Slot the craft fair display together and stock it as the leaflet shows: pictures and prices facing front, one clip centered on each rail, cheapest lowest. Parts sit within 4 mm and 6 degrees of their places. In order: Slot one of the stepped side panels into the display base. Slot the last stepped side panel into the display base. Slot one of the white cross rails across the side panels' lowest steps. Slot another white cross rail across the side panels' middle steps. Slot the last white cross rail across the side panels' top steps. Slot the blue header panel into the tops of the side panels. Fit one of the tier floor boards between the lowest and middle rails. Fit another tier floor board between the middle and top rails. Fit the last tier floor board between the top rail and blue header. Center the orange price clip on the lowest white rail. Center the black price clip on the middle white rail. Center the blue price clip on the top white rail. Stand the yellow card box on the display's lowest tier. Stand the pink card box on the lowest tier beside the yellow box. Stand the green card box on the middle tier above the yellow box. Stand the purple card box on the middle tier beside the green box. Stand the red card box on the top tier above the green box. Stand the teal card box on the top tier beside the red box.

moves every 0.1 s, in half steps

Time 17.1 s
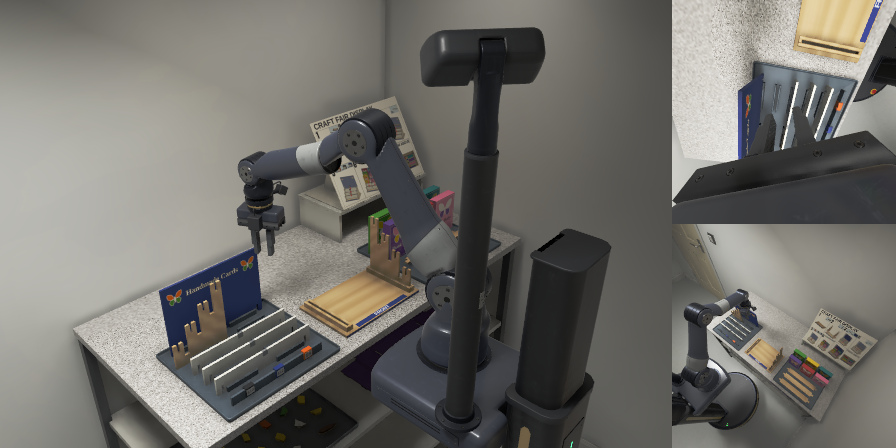C528 R452704592501600500594500467027e514612547

R421502435499536501500
R420502437500534500500
R424502441500532500500
R436504449499528501500
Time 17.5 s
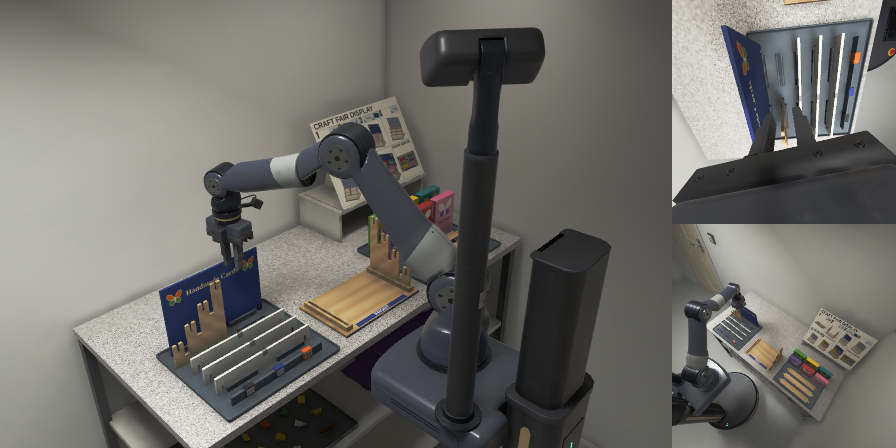C528 R432705576501600501581500441027e504618543

R452506458499524501500
R468508473499518501500
R482512484501514501500
R491512492501510501500
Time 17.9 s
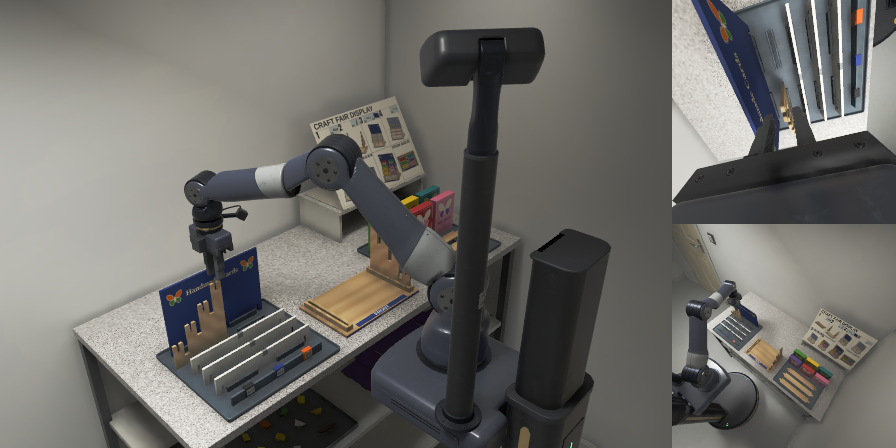C528 R423708570500600500571500429027e498623541

R497506494
hold
hold
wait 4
R504496501
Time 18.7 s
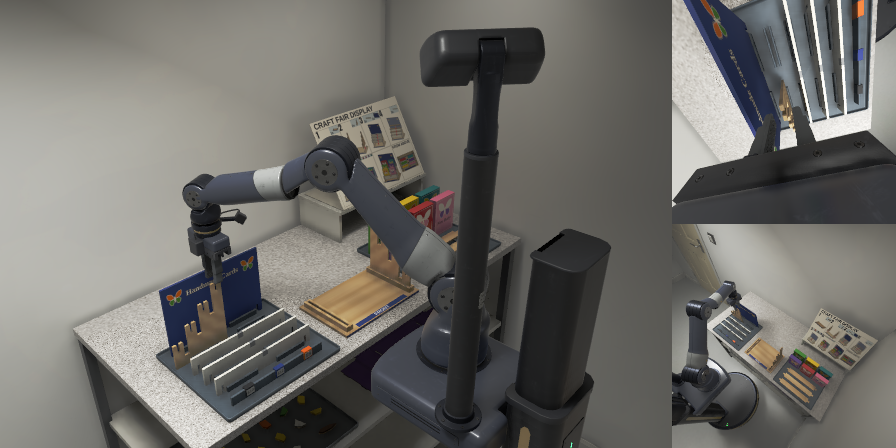C528 R422709569500600500570500428027e498623541

R506496503
hold
hold
hold
R503512500500502500500
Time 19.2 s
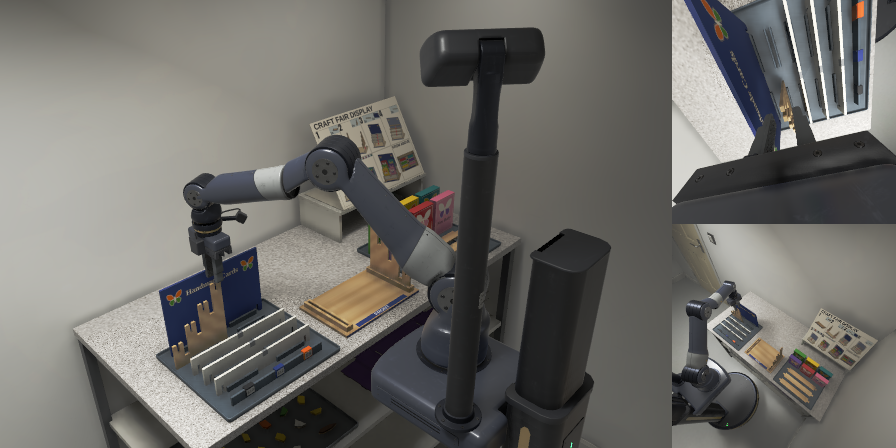C528 R423708570500600500570500428027e498623541

R501526501
R501538501
R503540500
R503536500
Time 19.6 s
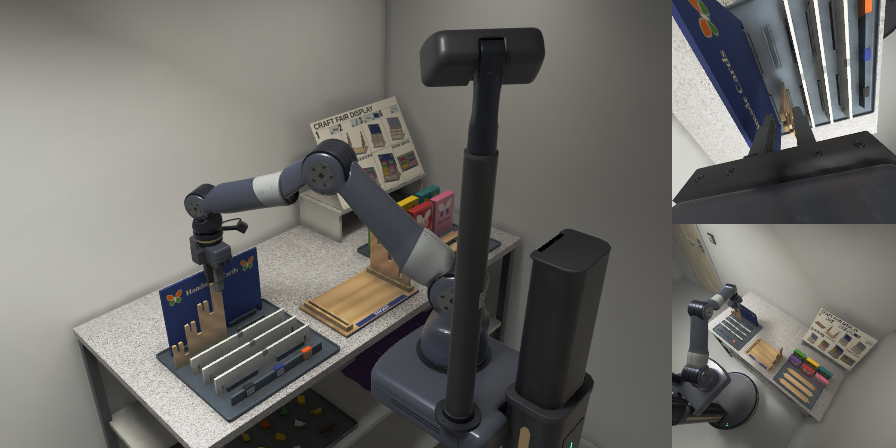C528 R422716570500600500569500428027e496625542

R503528500
R503516500
hold
R503498500
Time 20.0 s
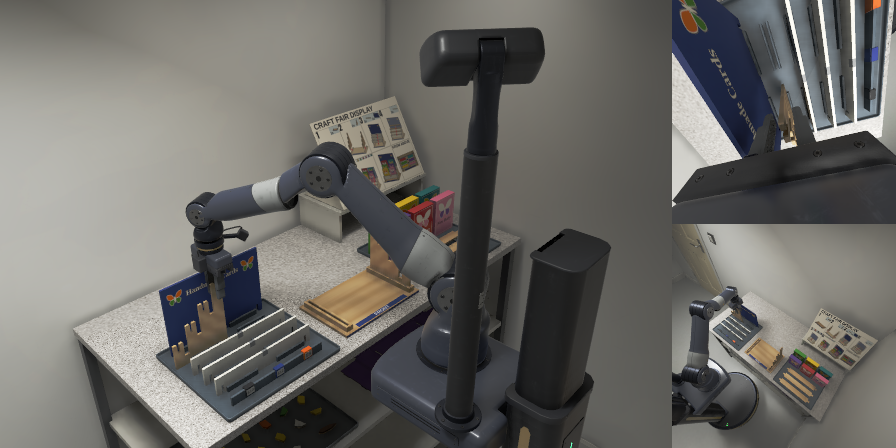C528 R423720570500600500569500428027e495627542

R503498500500500500473
hold
hold
hold
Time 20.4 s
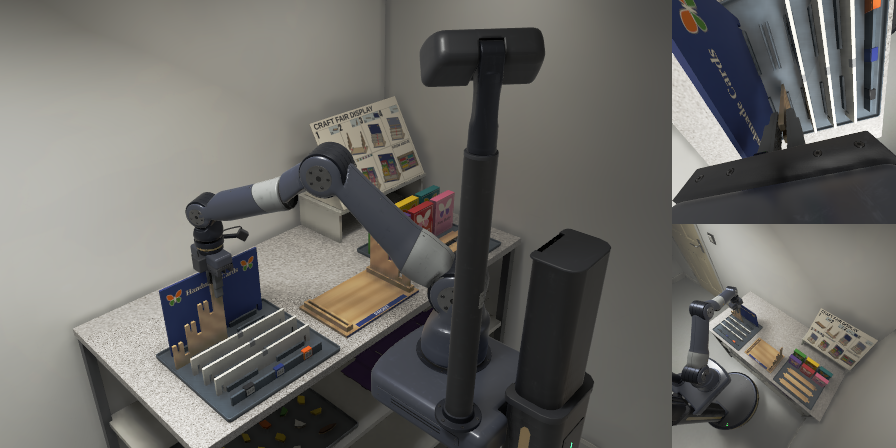C528 R423720570500600500569500428006e495627542

hold
hold
R503494500
R503478500
R504460501500498500500
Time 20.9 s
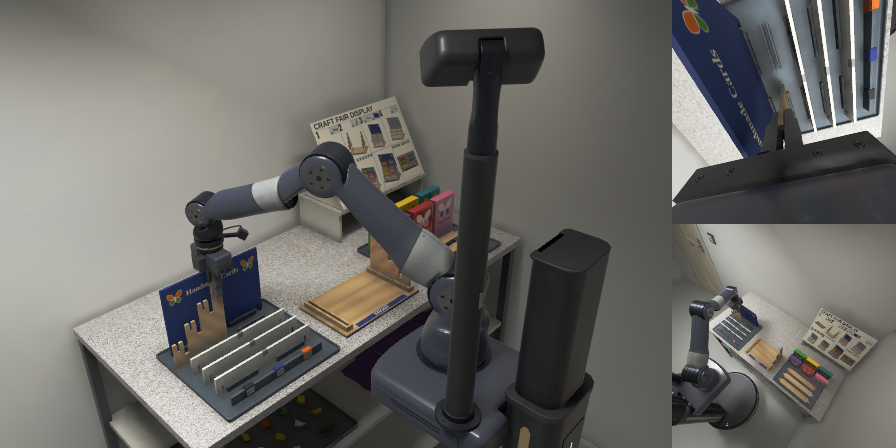C528 R422719570500600500569500428006e495626542

R509452505500492500500
R515454514499484501500
R524456522499478501500
R532458527500474500500
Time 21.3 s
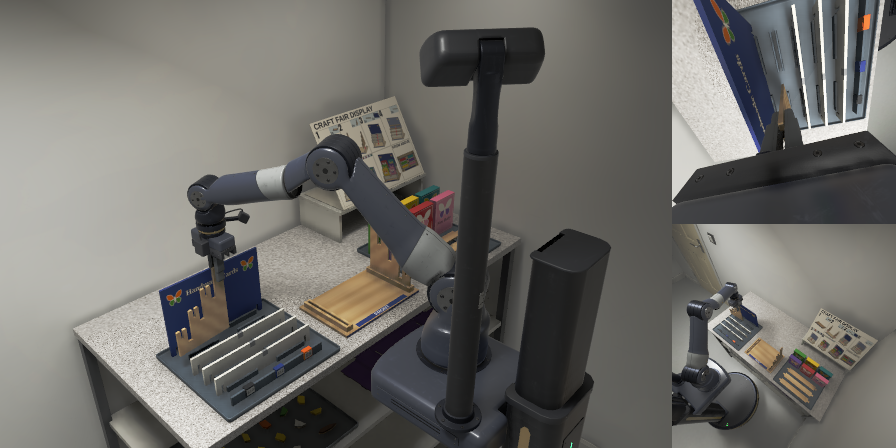C528 R424710572500600500575500434006e499622542

R541462532500468500500
R547468535499464501500
R551478533497464500500
R552486529499464499500
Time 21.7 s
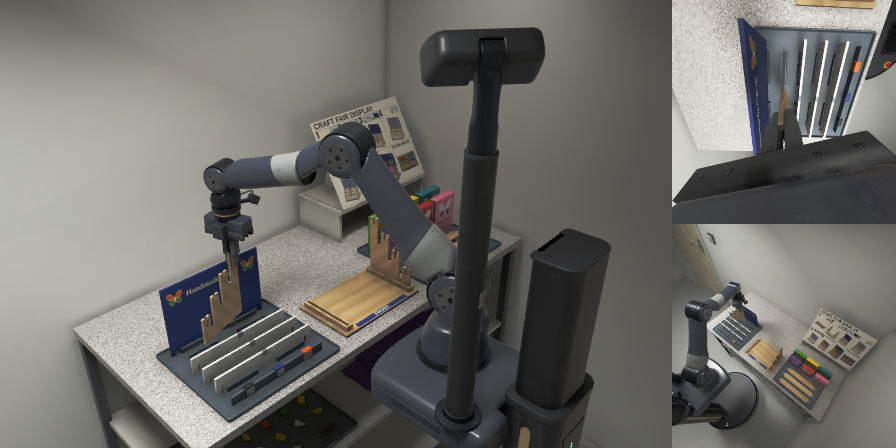C528 R434703580500600499590500457006e506617544

R555492529500462500500
R555494529500462500500
R556496527500464500500
R555498526500464500500
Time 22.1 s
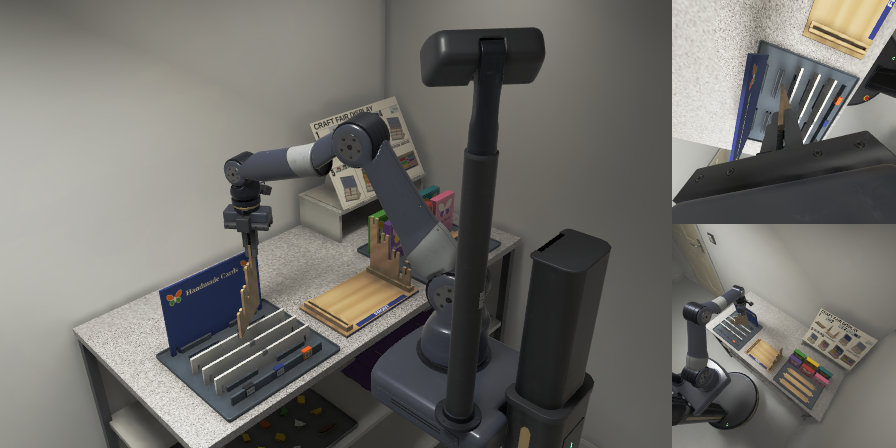C528 R446702586500600499599499484006e513612546

R554500527499462501500
R554502527497462500500
R554500527499464499500
R554502527500464500500
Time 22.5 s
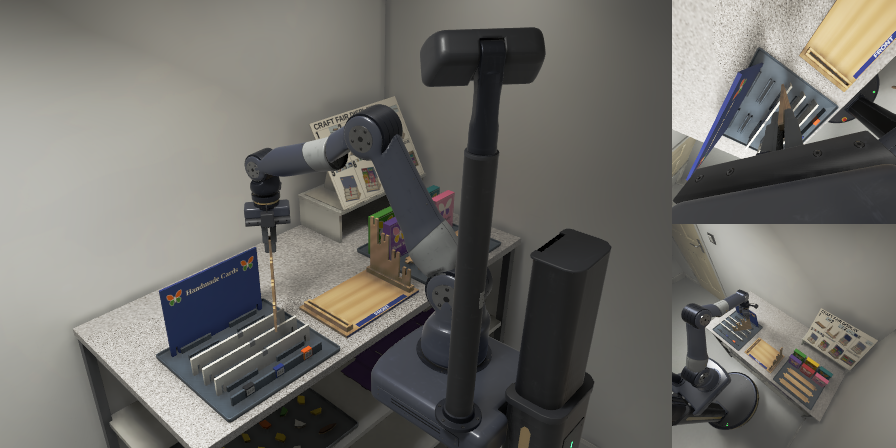C528 R456702591500600498600500509006e519609548

R554504527500462500500
R552508529500464500500
R551512530500464500500
R549514529499464499500
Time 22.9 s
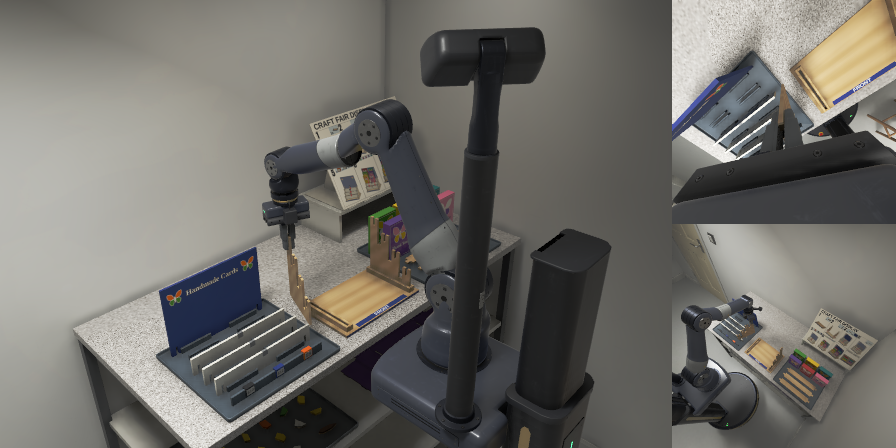C528 R468705598501600498592500540006e524607550

R546520526499464499500
R543524524500466500500
R536522520500472500500
R526518516500478500500
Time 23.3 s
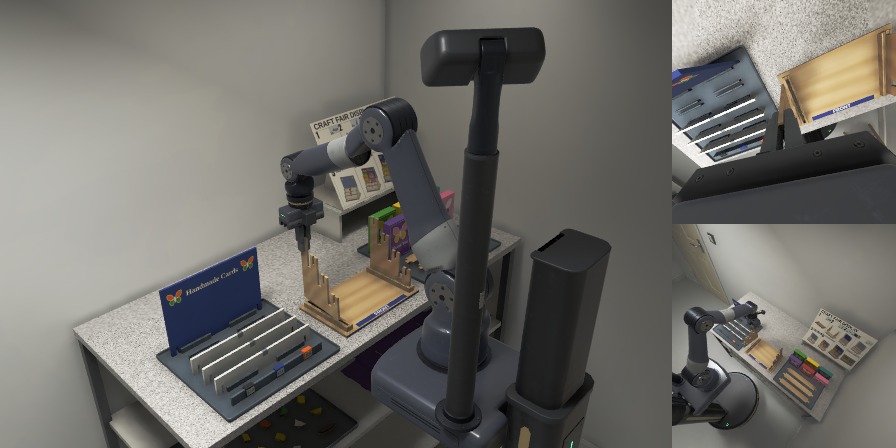C528 R477709604502600498579500562006e527607553

R519518509500484500500
R510518504500488500500
R506512503
R504506501500498500500
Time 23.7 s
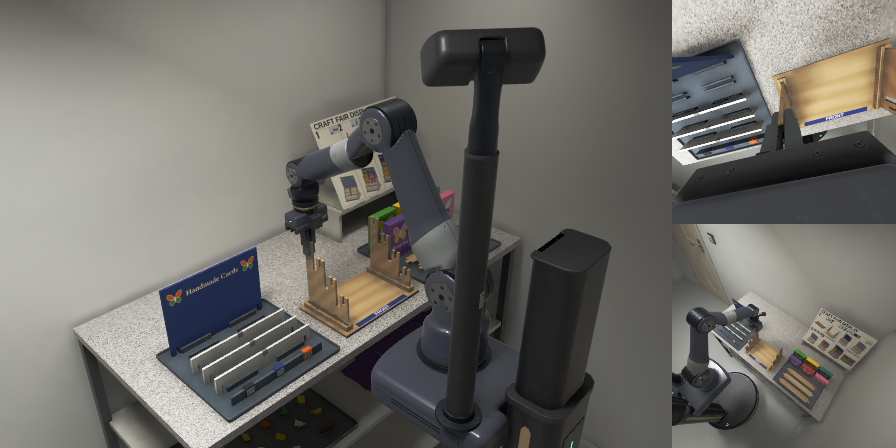C528 R480713605502600498573499569006e527608554

hold
hold
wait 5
R500500497
hold
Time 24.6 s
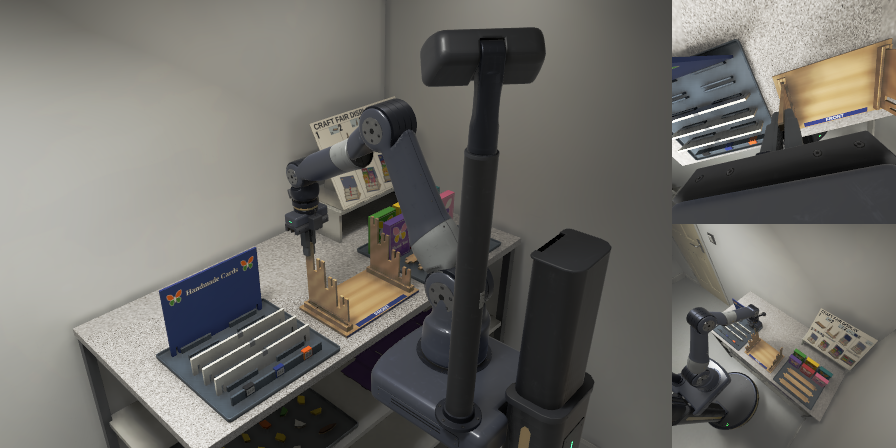C528 R480714605502600499572499569006e527608554

hold
hold
R500500500
R499504501
R499508501
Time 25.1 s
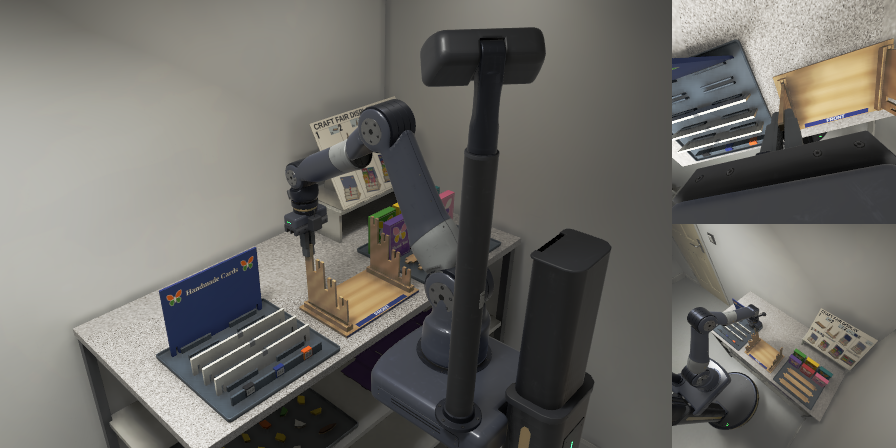C528 R479715606502600498572499569006e526609555

R500510500
R500506500
R500502503
R500504503
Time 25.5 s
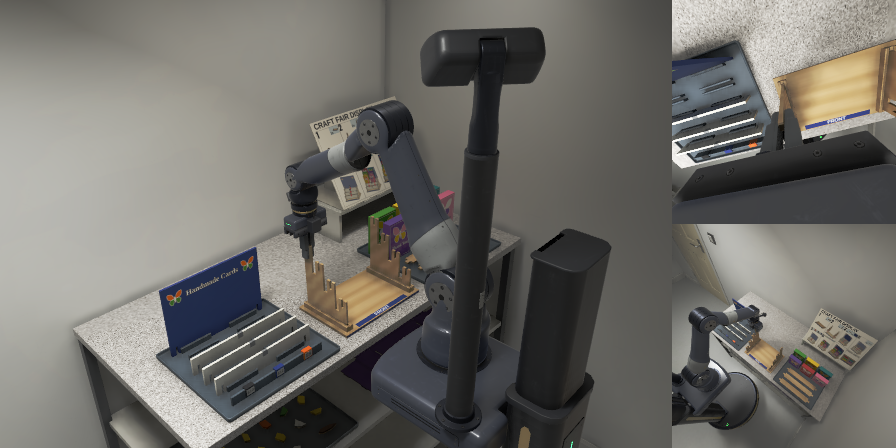C528 R479716606502600498572499569006e525610556

R500508500
R501510499
R503510500
R506508497502500504500
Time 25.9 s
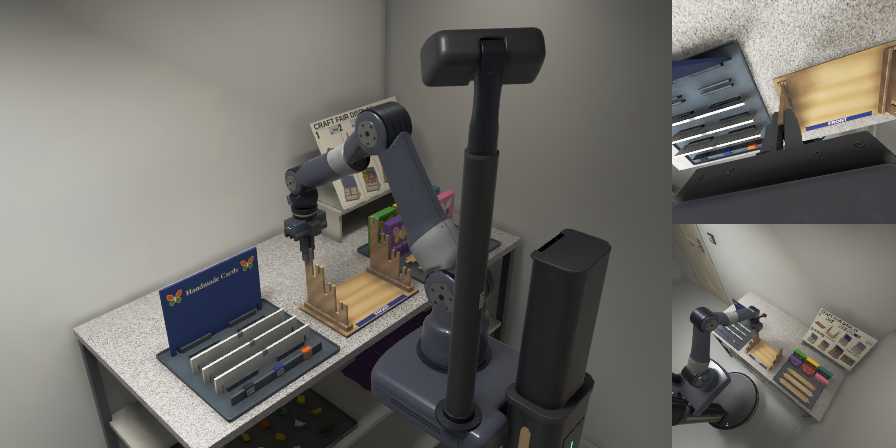C528 R479719606502600498572500569006e524610557

R508506494505500507500
R507502495
hold
R501500499
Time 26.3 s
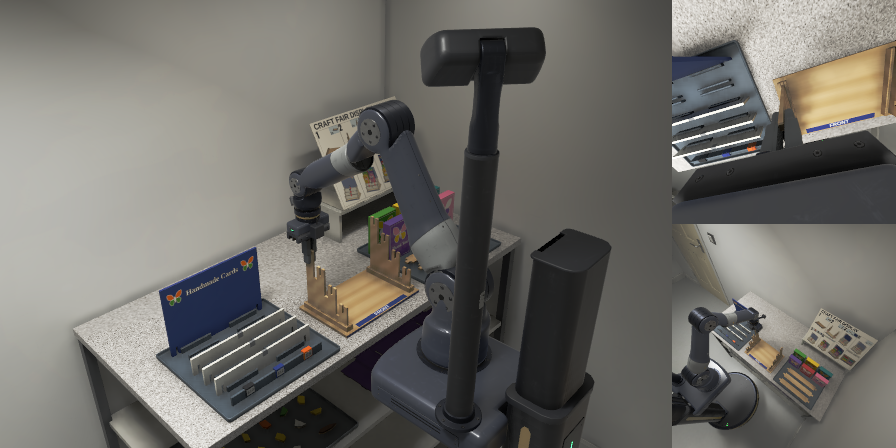C528 R480719605499600500572500569006e526609556

hold
R501500499500500500518
hold
hold
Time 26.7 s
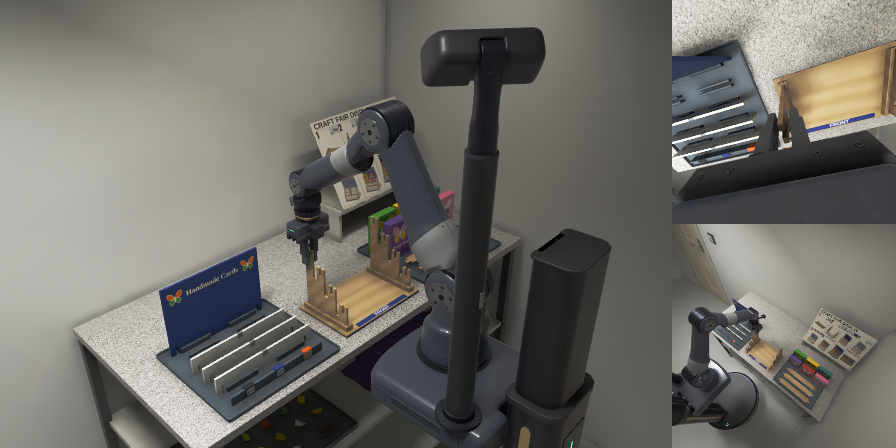C528 R480720605500600500572500569018e526609556

hold
R503496500
R503476500
R503454500
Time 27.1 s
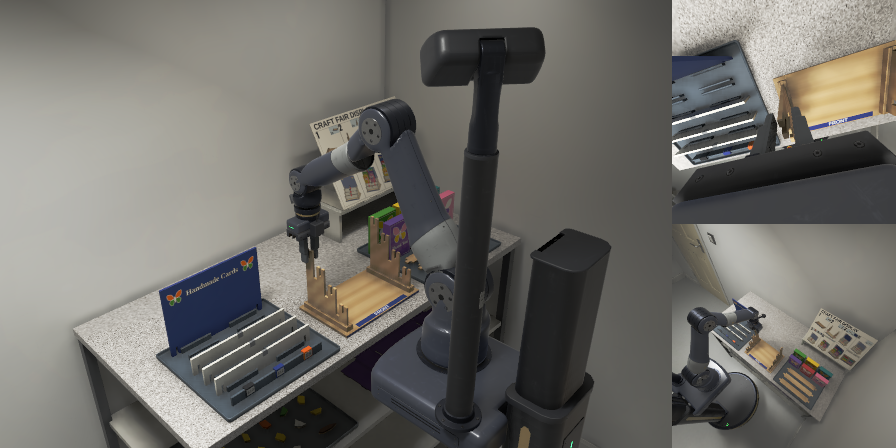C528 R480716605499600500572500569024e526609555

R501442499500498500500
R500444497500496500503
R498458493500490500500
R497476486500486500500
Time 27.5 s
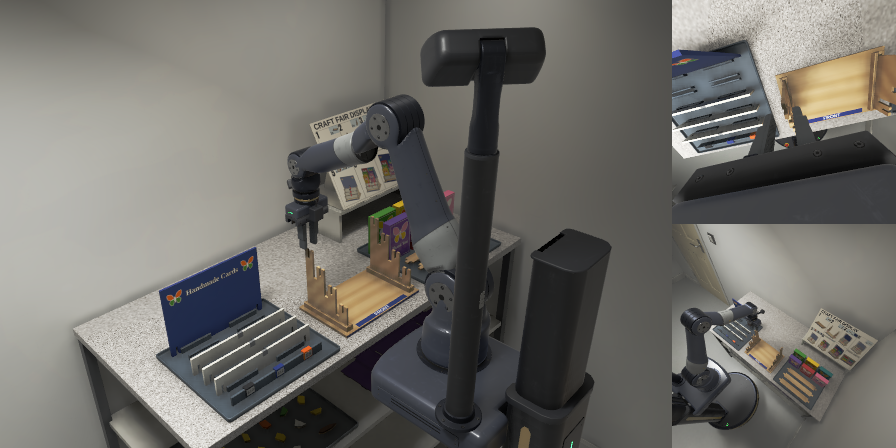C528 R480707604499600501570500572027e530605551

R495490479500486500500
R492496473500482500500
R487504464500476500500
R483512454500470500500
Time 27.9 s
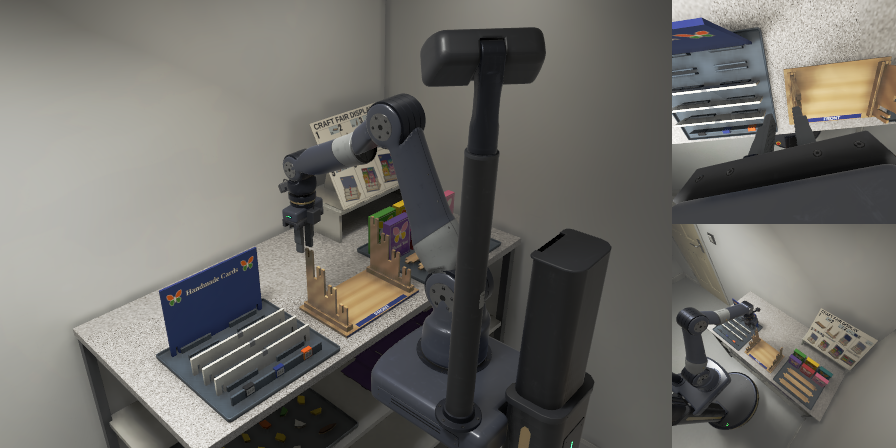C528 R477706597500600500556500583027e530604548

R481518447500464500500
R479524446500462500500
R481530447499462501500
R479532448499462501500
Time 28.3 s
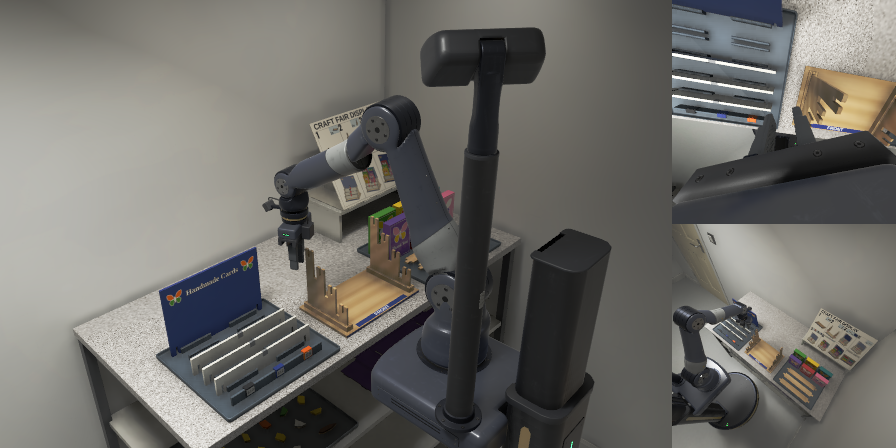C528 R472712586499600500530500595027e527604544

R479532448500464500500
R479534448500464500500
R479534448500462500500
R478532450500462500500
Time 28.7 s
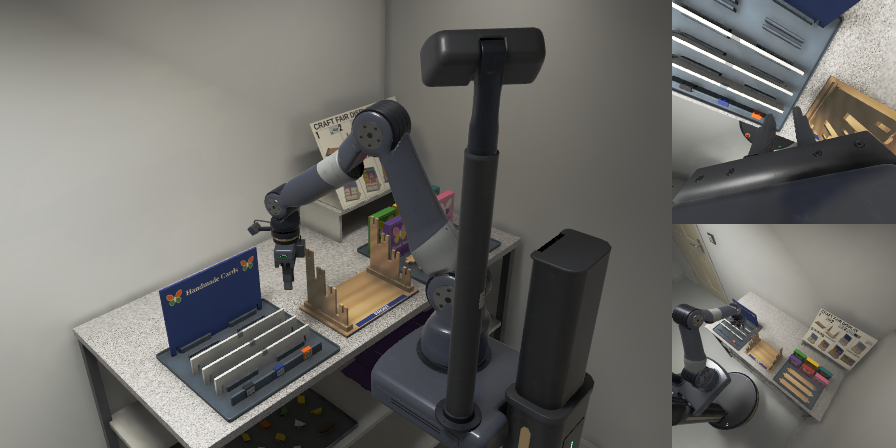C528 R467720575500600501502499600027e522605541

R478534447500462500500
R477536449499462501500
R477534451499464501500
R478534450500464500500
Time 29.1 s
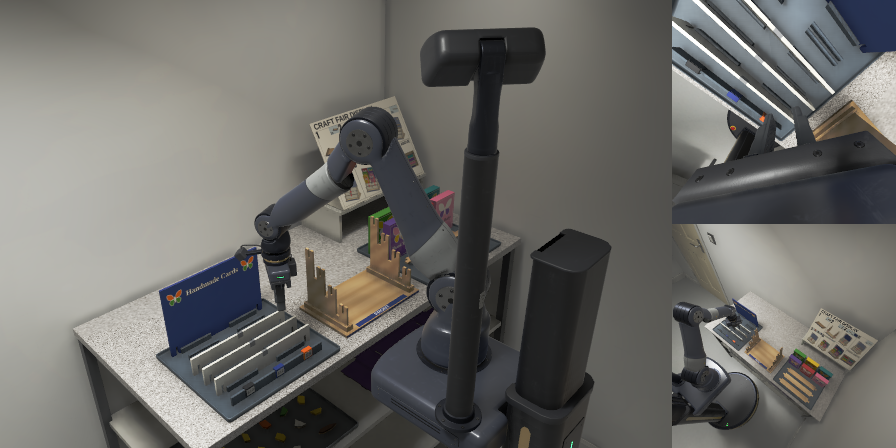C528 R462727565500600500477500597027e516608539

R478534450500462500500
R477534451499462501500
R477534451499464501500
R478534453500464500500
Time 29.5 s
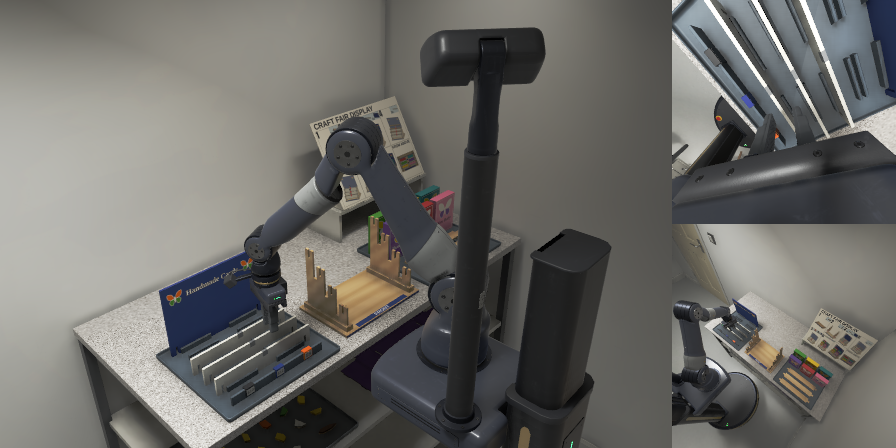C528 R456736552500600500448500585027e509612535

R481532461500468500500
R485528470499474501500
R492524479499480501500
R495522487500486500500
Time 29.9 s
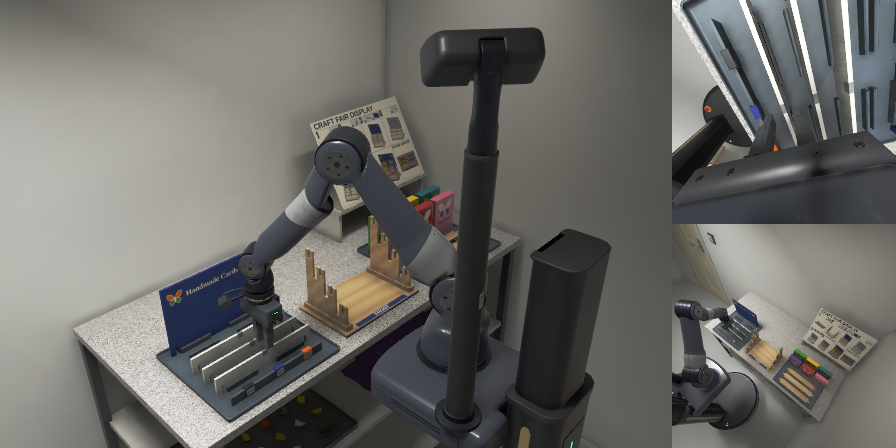C528 R453742546500600500433500574027e503616533

R498514496500492500500
R501506499
hold
hold
hold
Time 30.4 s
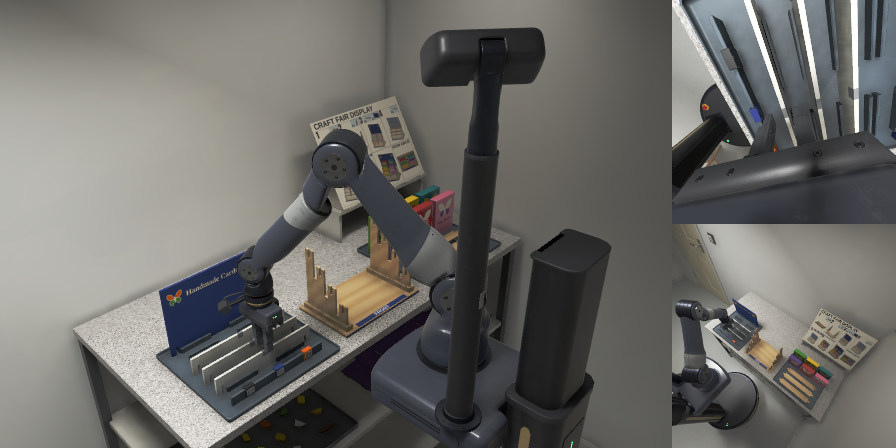C528 R452743546500600500431500572027e501617533

R501512501
R503526500
R503536500
R503538500501500501500
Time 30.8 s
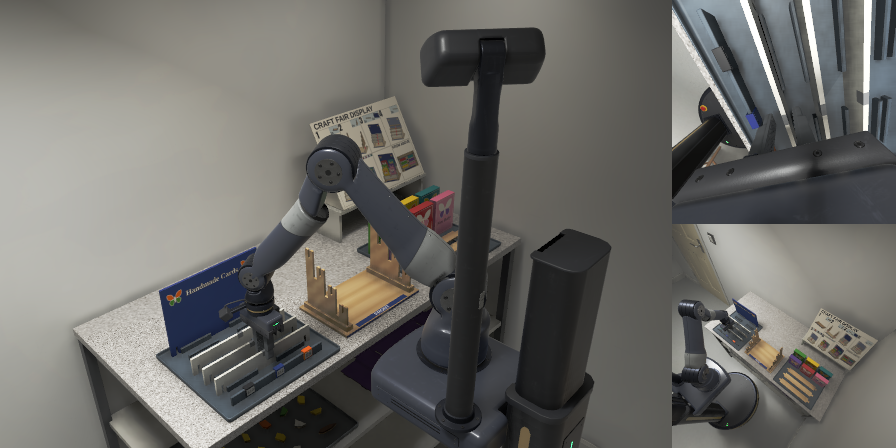C528 R452750546500600500431500572027e499620533

R501536501
R503528500
R503514500
hold
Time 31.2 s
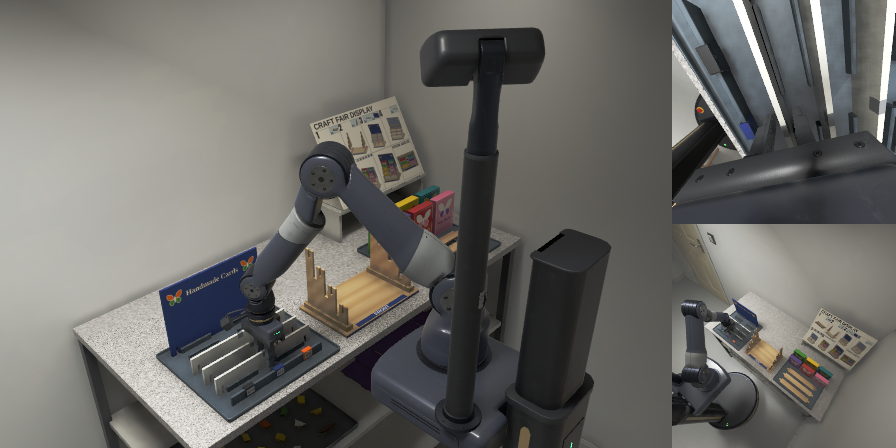C528 R453755546500600500431499572027e495624534

hold
R501498501500500500473
hold
hold
hold
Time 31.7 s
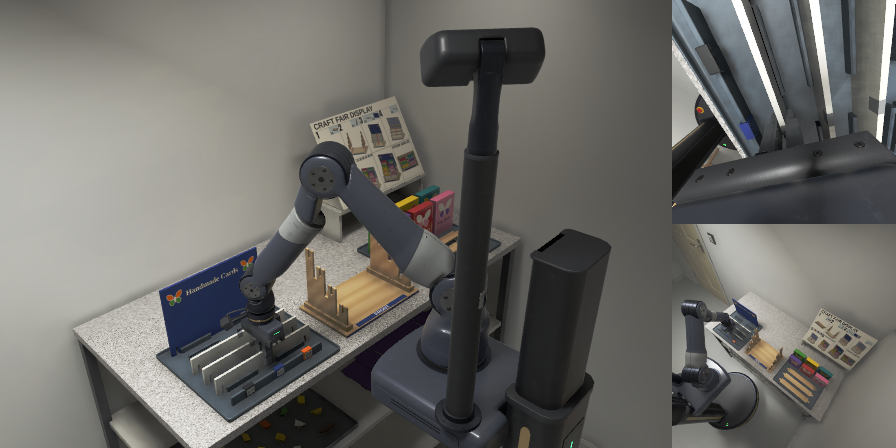C528 R452755546500600500431500572008e495624534

hold
hold
R503490500
R503472500
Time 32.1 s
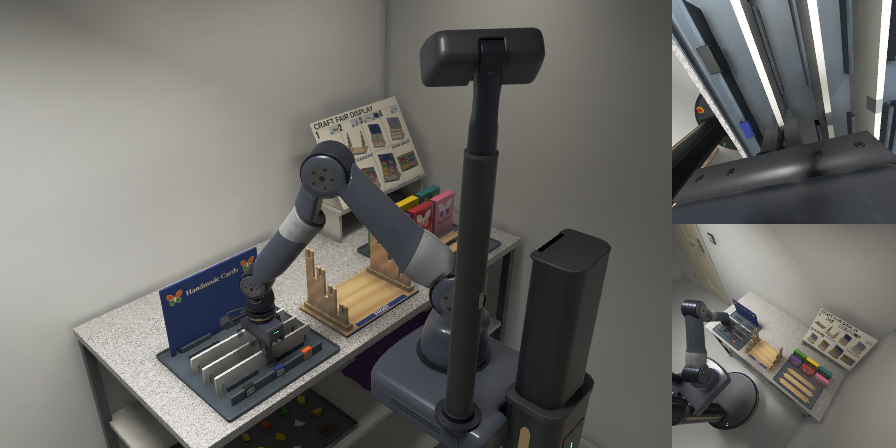C528 R452753546500600501431499572005e496623534

R507460501
R514456505
R525456512
R540452518
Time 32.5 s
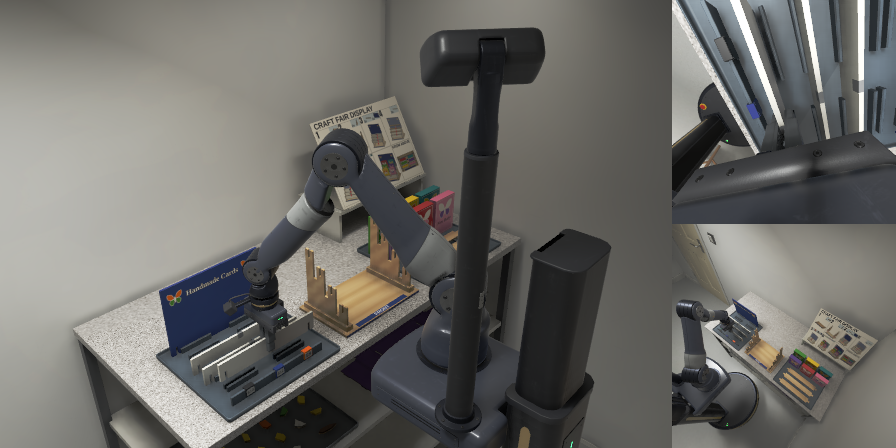C528 R455745547500600501431499572005e502617534

R559448527
R572446537
R578450545
R581460550
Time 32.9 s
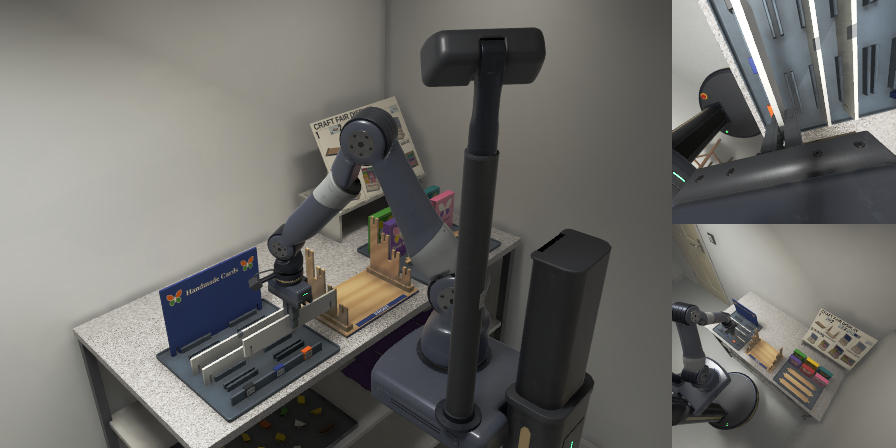C528 R469734555499600500431499572005e516607536

R583470557
R583482563
R583490566
R582496567
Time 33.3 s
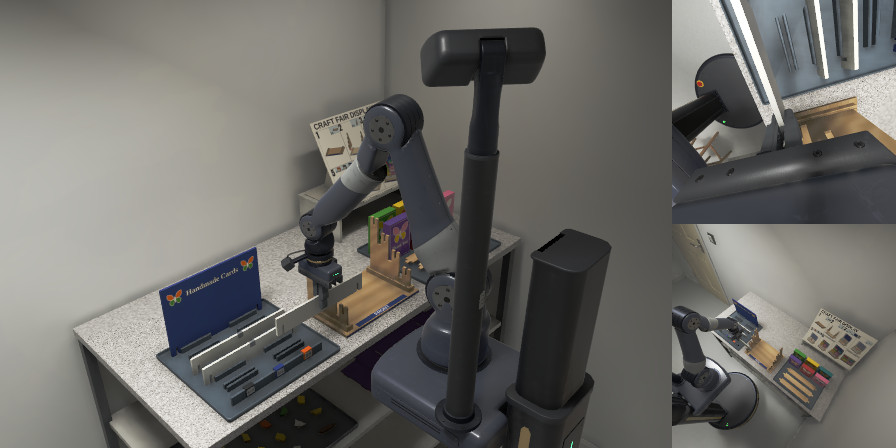C528 R490730570499600500431500572005e528602540

R579500570
R578500572
R579502573
R578504575
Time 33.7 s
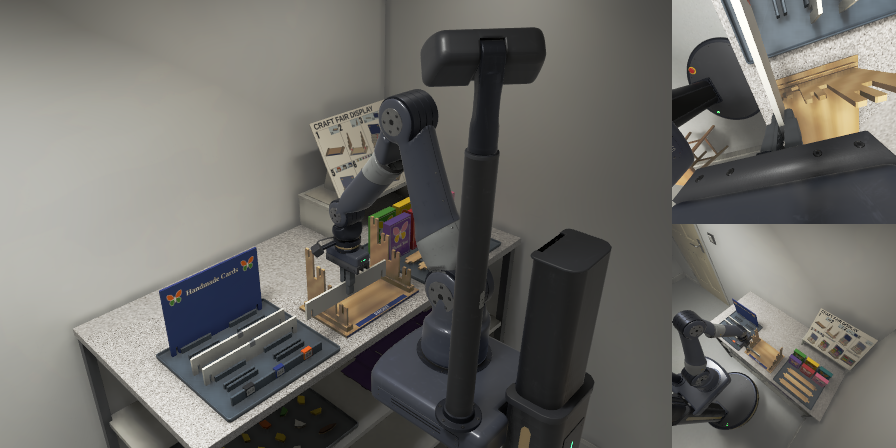C528 R507730585499600500431500572005e536601547

R574504573
R571506571
R562508563
R549508550
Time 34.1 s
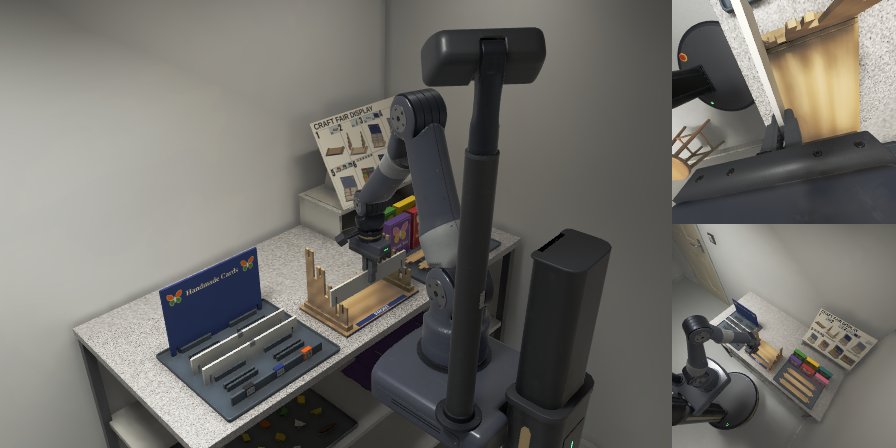C528 R521731599500600500431500572005e542603555

R534510537
R521516525
R512516514
R507508507
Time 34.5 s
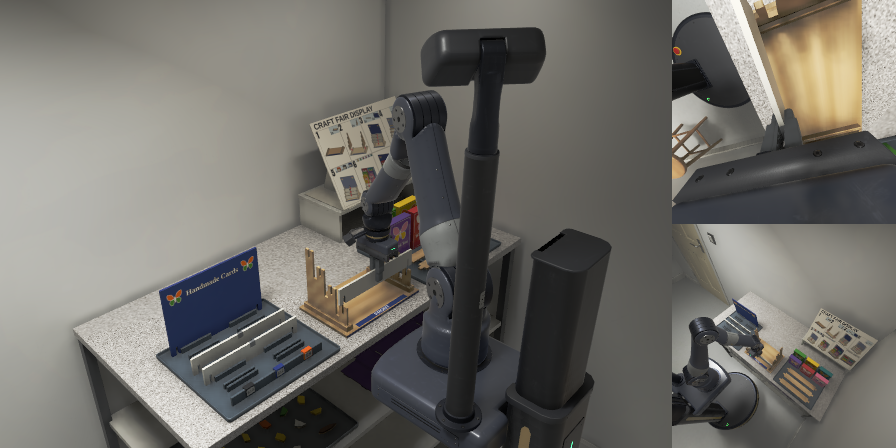C528 R525735604500600500431500572005e543605560

hold
hold
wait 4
R500502500
R500504500
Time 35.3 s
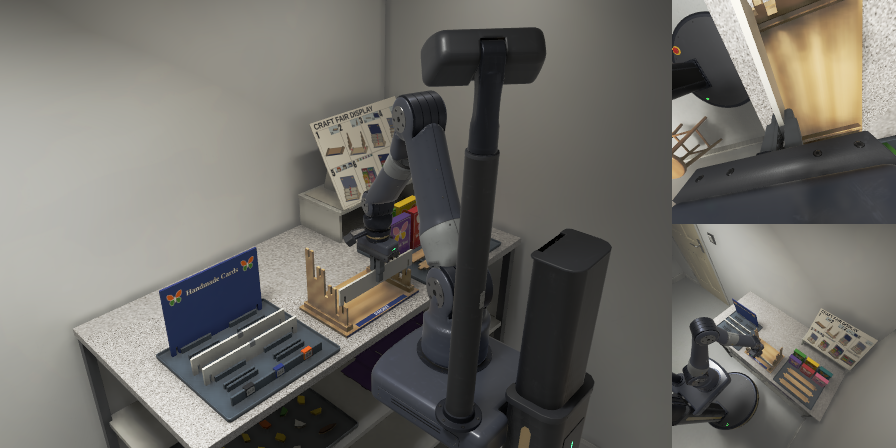C528 R525735604500600500431500572005e543606561

R500506500
R500510500
R500518500
R500524497
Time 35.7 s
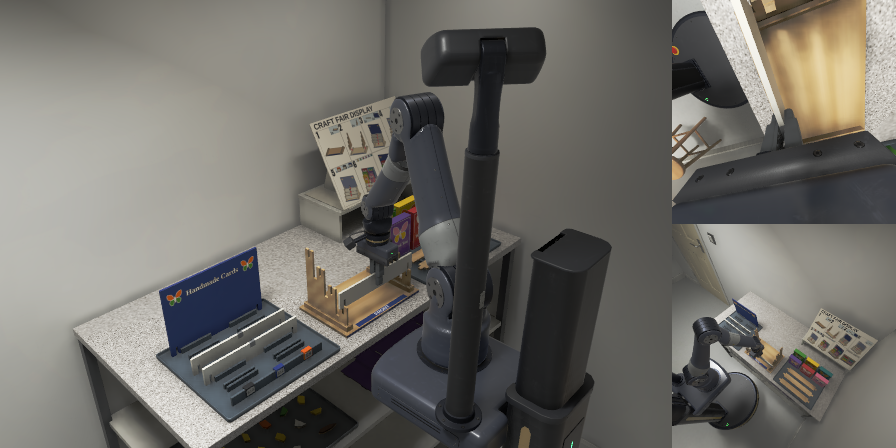C528 R525738604500600500431500572005e542607563

R501526499
R501524499
R500520500
R500518500
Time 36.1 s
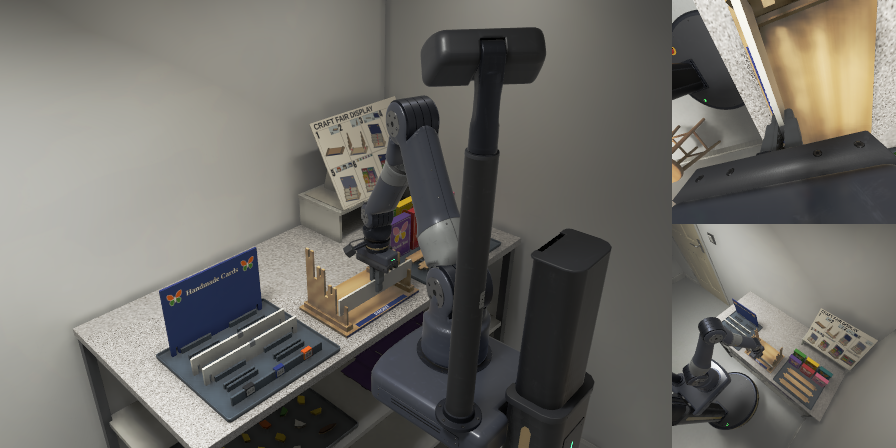C528 R525743604500600500431500572005e540610567

R501524499
R501530499
R501522499
R500510500
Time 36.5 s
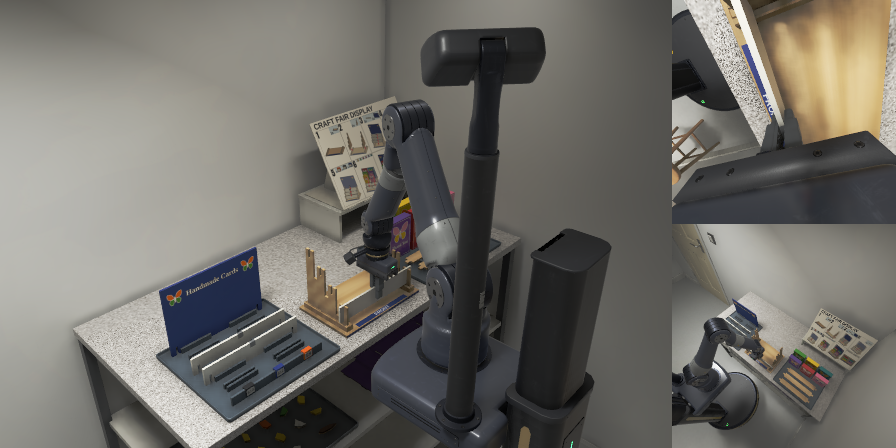C528 R525748604500600500431500572005e539613570

hold
hold
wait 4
R501500499500500500519
hold
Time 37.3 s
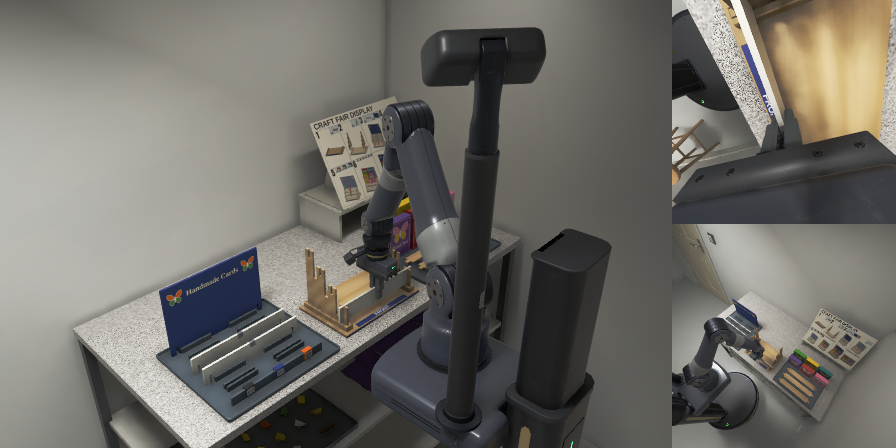C528 R525749604500600501431500572005e539614571

hold
hold
hold
hold
R501488501
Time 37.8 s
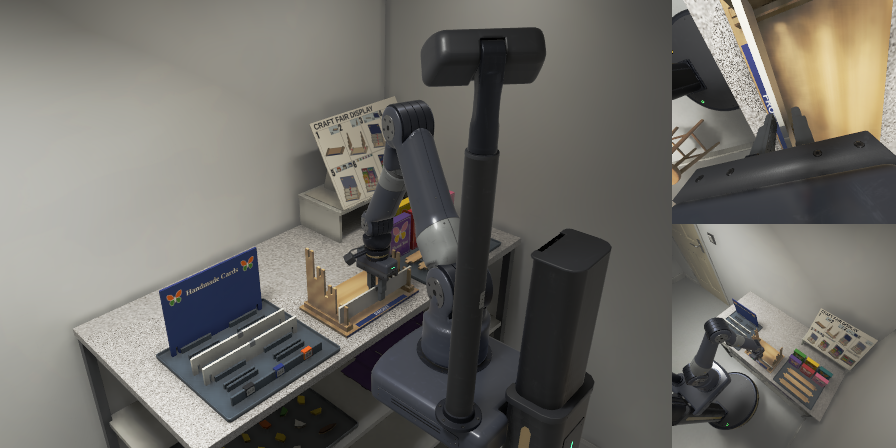C528 R525749604500600500431500572024e539614571

R501468501
R500450500
R498440496
R488444489
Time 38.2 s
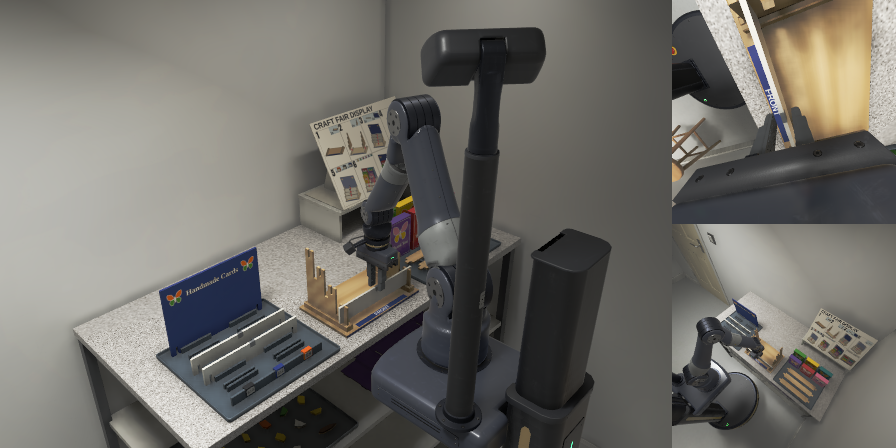C528 R525741604500600501431500572024e542608564

R471454479
R452460467
R437464456
R427468449
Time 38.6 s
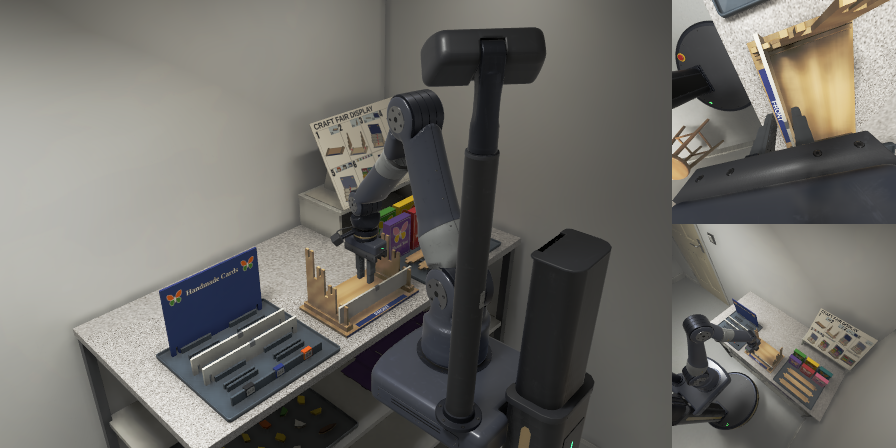C528 R515730598500600501431500572024e540603554

R420472442
R415480441
R414492443
R411502446
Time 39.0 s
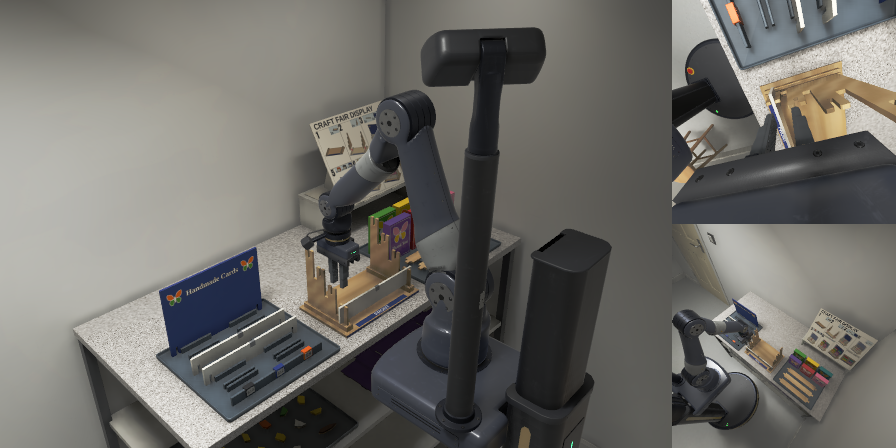C528 R497726585501600501431500572024e534602546

R411512446
R413520447
R410524447
R410526450
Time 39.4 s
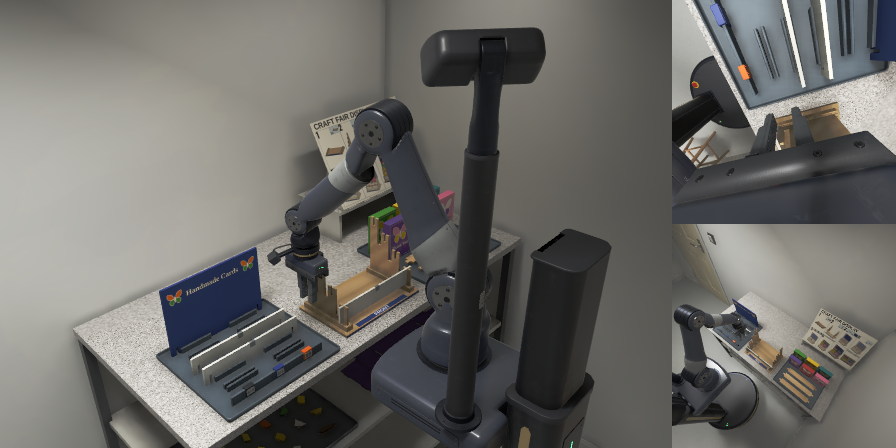C528 R477730573501600501431500572024e522606543

R412528451
R414530451
R413530450
R417530454
